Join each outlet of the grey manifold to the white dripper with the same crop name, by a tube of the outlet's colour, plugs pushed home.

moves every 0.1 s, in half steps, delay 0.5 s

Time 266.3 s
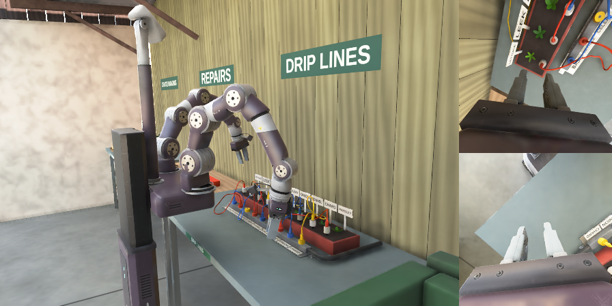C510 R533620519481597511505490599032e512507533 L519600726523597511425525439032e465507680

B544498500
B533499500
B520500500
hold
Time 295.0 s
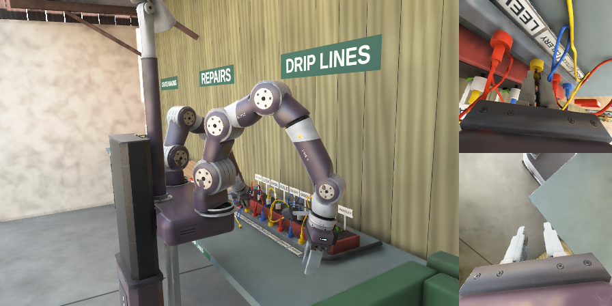C510 R551620462480597511504490599032e529507475 L518648676524578557408500539010e480542619

hold
L496516500495500501500
L496524500
L494528499494500503500
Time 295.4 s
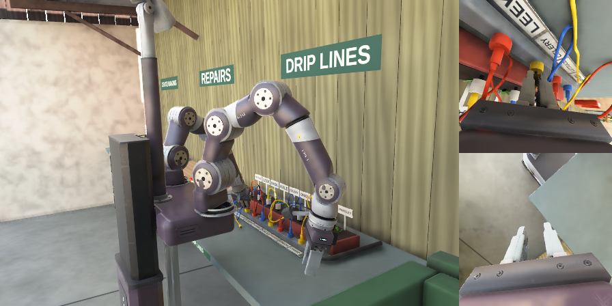C510 R551620462480597511504490599032e529507475 L519649676524578557408500539011e480543619

L494528499
hold
hold
hold
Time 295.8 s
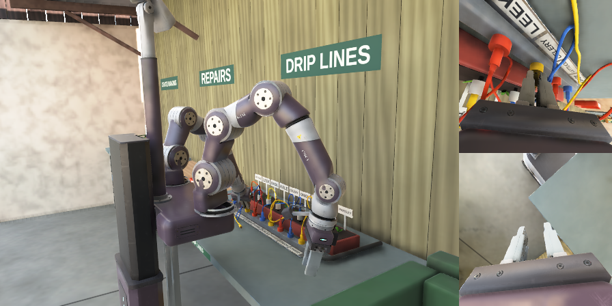C510 R551620461480597511504490599032e529507475 L519650676525578557408500539011e480544619

L494514499496500502500
L496504500499500502500
L497498501
L497494501500500500500
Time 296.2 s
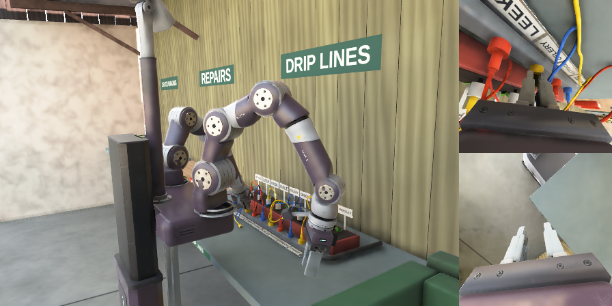C510 R551620461480597511504490599032e529507475 L519651676525578558408500539011e480545620

L497496501
L497500501500500500521
hold
L497498501
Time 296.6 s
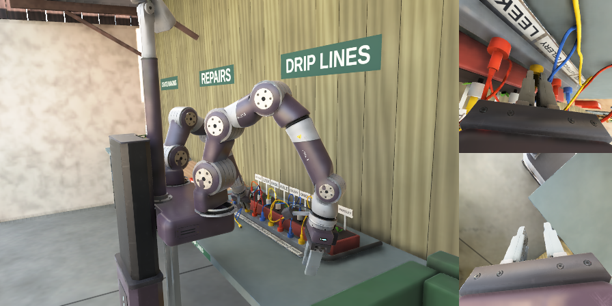C510 R551620462480597511504490599032e529507475 L519651676524578557408500539011e480545619

hold
hold
hold
hold
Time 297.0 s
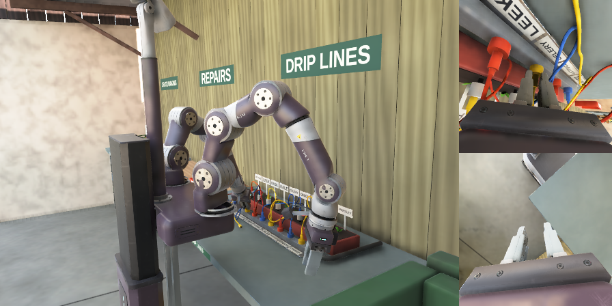C510 R551620462480597511504490599032e529507475 L519651676524578557408500539030e480545620

hold
L500488507500500500492
L502474513
L502470513
L504472514
L502482508
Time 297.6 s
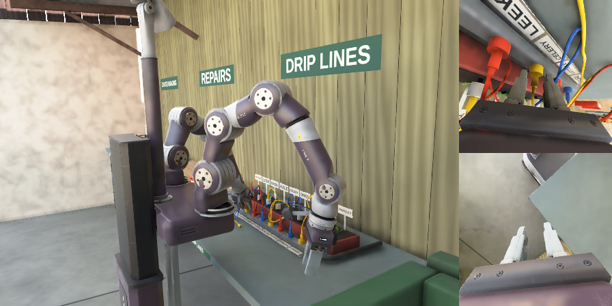C510 R551620462480597511504490599032e529507475 L519650676524578557408500539032e480544620

hold
hold
L498500499498500499476
hold
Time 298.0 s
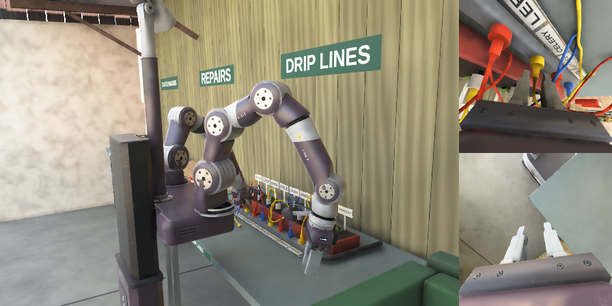C510 R551620462480597511504490599032e529507475 L519646678524578557408500539024e480541620

L497498501500500500500
hold
hold
hold
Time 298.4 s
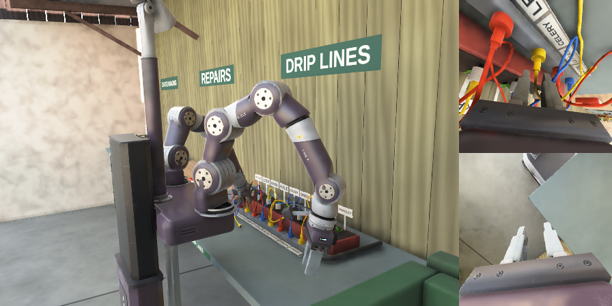C510 R551620462480597511504490599032e529507475 L520644680524578557408500539024e480539621

L497508501
L496516500497500501500
L494526499494500503500
L494536499
L492542498493500505500
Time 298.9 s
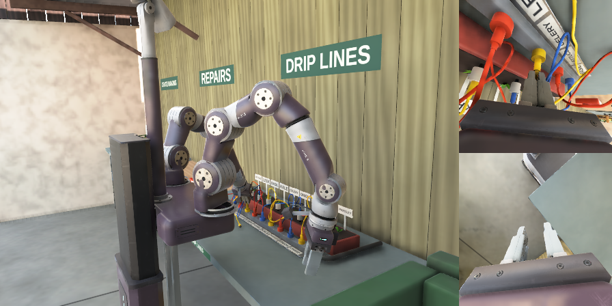C510 R551620462480597511504490599032e529507475 L520644679524579556408500539005e480539621

L491546499491500504500
hold
hold
hold
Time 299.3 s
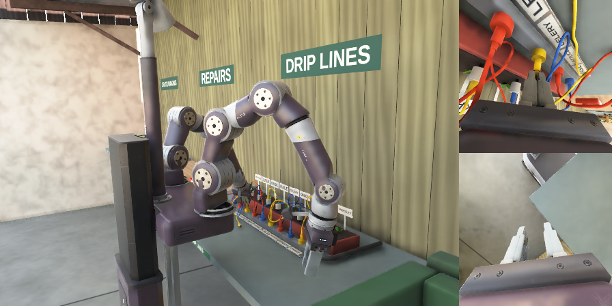C510 R551620461480597511504490599032e529507475 L520644680524579556408500539005e481540622

L495526501498500503500
L496508502502500501500
L498500503502500501500
L498496503
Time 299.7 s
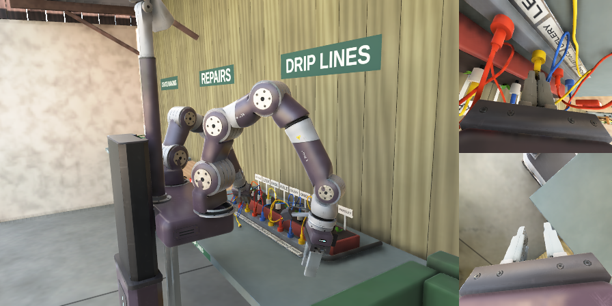C510 R551620461481597511504489599032e529507475 L520645679525579556408501539006e481540622

L498498503
L498502503503500499526
hold
L497500501500500500500
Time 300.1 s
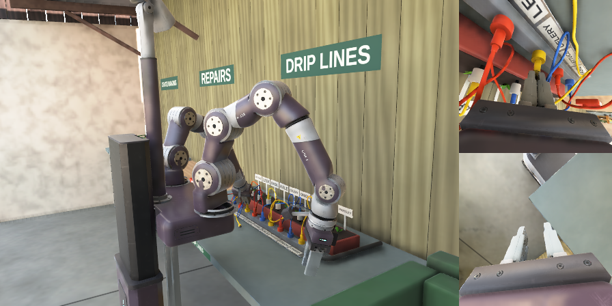C510 R551620462480597511504490599032e529507476 L520645679525579556408501540006e480540621

hold
hold
hold
L496490495508506502500
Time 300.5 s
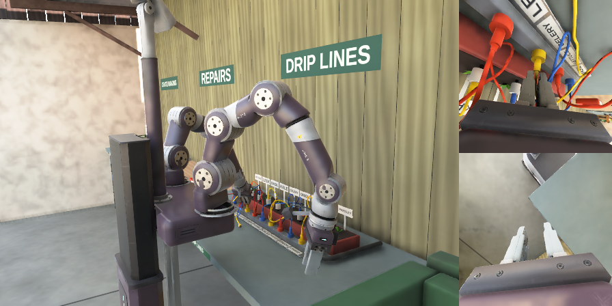C510 R551620462480597511504490599032e529507475 L520645679524579557408500540026e480540621

L493480489518514505500
L490474485524518507500
L487472486528522507500
Re499500502 L488474484529524510500e495492488
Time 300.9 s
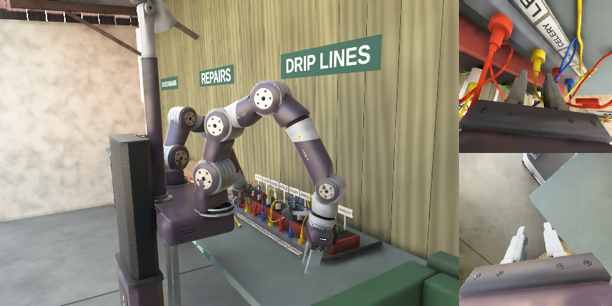C510 R551620462480597511504490599032e529507475 L520645680524579557408500540032e480540621

L490478485529522510500e502492492
Re500500500 L492480486527522509500e504496498
L490482485529524510515
L488484484530522508500
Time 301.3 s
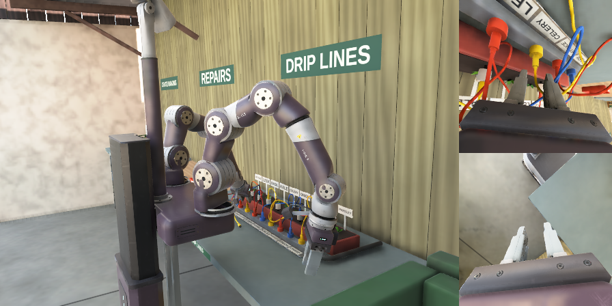C510 R551620462480597511504490599032e529507475 L518640677528571564413490549032e478538617

L488486484530522508500
L490490485529522510500
L491492488529522510500
L491492488529520510500
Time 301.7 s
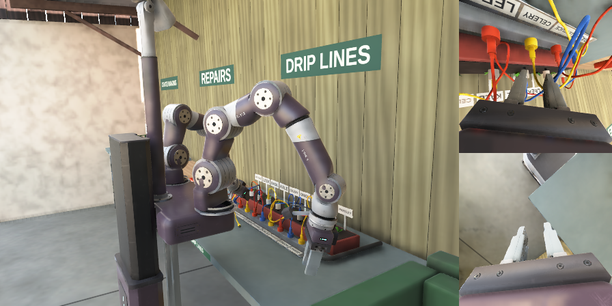C510 R551620462480597511504490599032e529507475 L517636674536559572425472560032e477537615

L492494486531520511500
L492496486530520512500
L491496488530518512500
L489498487530518512500
